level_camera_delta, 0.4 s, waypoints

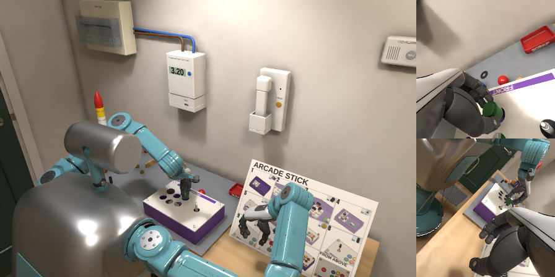R 134 699 677, 0 100 0, -77 0 64, 38, tips 16 20 124, 24 73 125, 7 73 125. L -98 732 951, 0 100 0, -15 0 -99, 27, tips 15 -25 124, 24 -67 125, 6 -67 125. Base. Camera 842, 0 46 89, 100 1 0

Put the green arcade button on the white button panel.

R500500500500500500499t500500500i500500500m500500500 L500514500500500500485t500488497i499505499m500506498
